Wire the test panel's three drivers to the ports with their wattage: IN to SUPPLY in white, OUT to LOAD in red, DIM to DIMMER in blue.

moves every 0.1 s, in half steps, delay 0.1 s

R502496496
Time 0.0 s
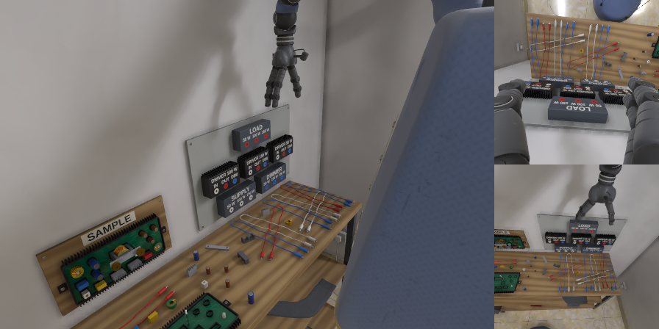C524 R533549525501600499437500423152t500408677i515590678m485590678e637432497

B495497500
B484490500
R504496496 B472482500
B465477500
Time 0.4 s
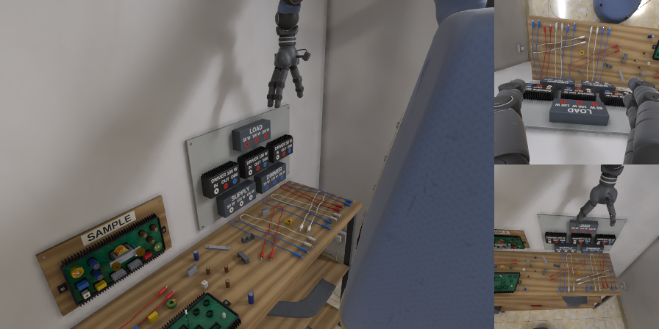C524 R537549524501600499437500423152t500408677i515590678m485590678e641432496

B464477500
B472482500
B485491500
hold
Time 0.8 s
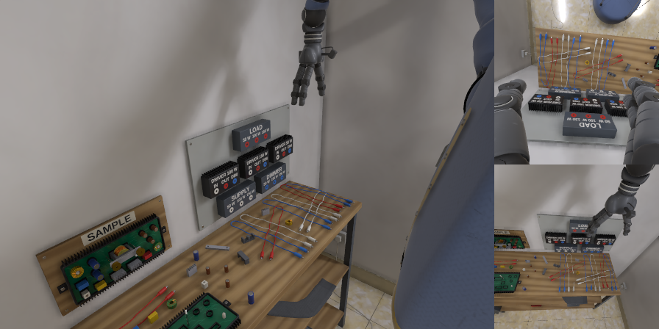C524 R557548522500600499437499423152t500408677i515590678m485590678e658432494

hold
hold
hold
hold
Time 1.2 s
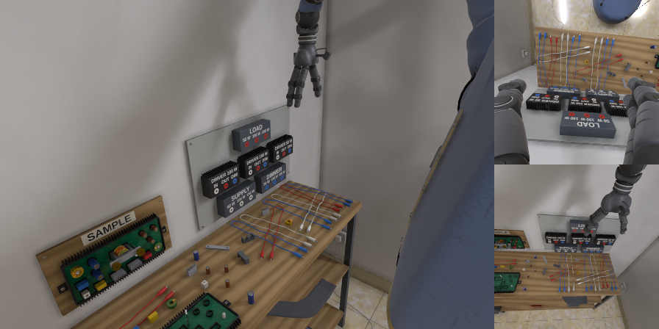C524 R552549522502600499437500423152t500408677i515590678m485590678e657432494

hold
R500496494
hold
hold
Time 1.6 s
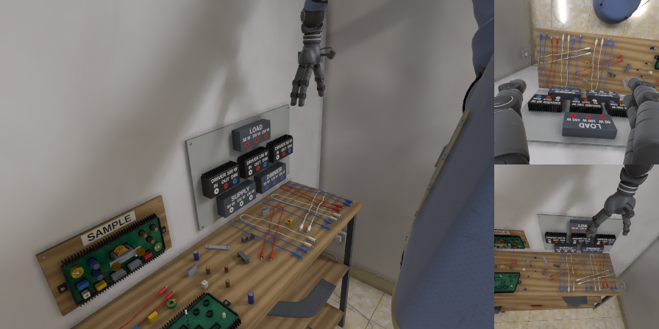C524 R555549522501600499437500423152t500408677i515590678m485590678e659432494

hold
hold
hold
hold
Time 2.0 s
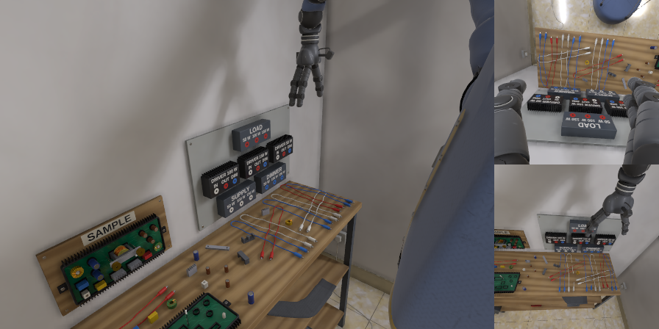C524 R554549522501600499437500423152t500408677i515590678m485590678e659432494

hold
hold
hold
hold
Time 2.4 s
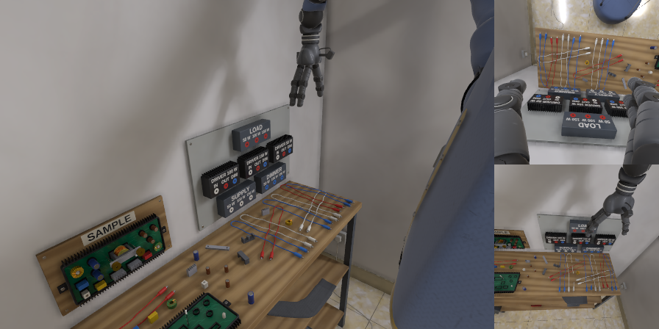C524 R554549522501600499437500423152t500408677i515590678m485590678e658432494

hold
R513496505t500502500i500498500m500498500
R519496512t500511500i500489500m500489500
R515496508t500512500i500488500m500488500
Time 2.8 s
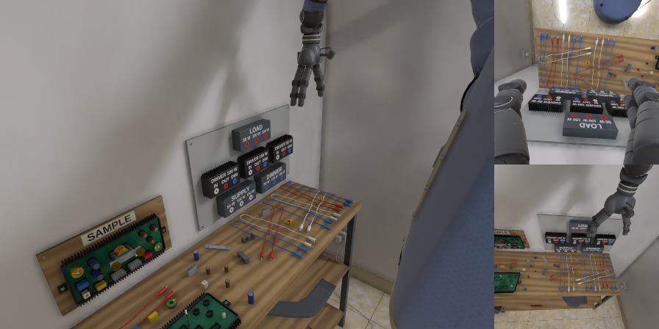C524 R556549524501600499437500423152t500412677i515586679m485586679e660433494

R506498500t500511499i500489499m500489499
Rt500508499i500490499m500490499
Rt500506500i500489500m500489500
Rt500506500i500488500m500488500
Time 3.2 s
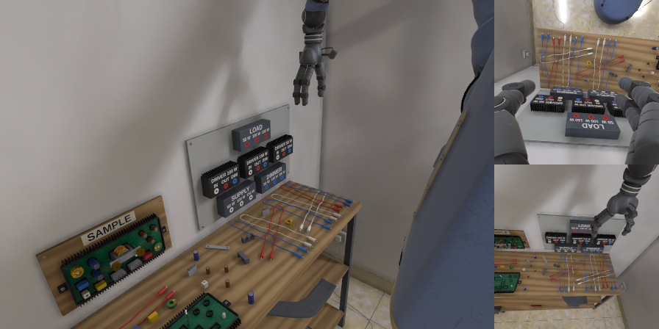C524 R557549524501600499437500423126t500424676i515573678m485573678e660433494

Rt500506500i500488500m500488500
R503496494t500507500i500488500m500488500
R505494493t500508500i500488500m500488500
Rt500509500i500488500m500488500
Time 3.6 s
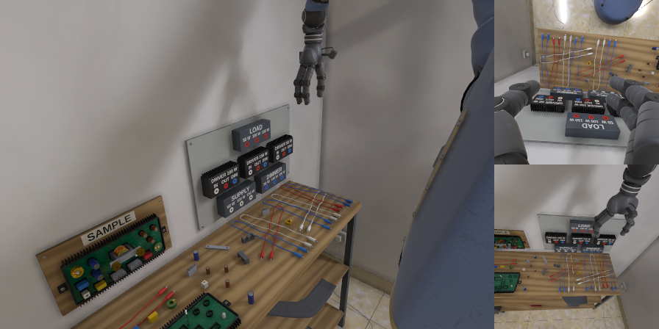C524 R557549524501600499437500423104t500432677i515558678m485558678e661433494

Rt500509500i500488497m500488497
Rt500509500i500488492m500488492
Rt500509500i500487486m500487486
Rt500509500i500488485m500488485
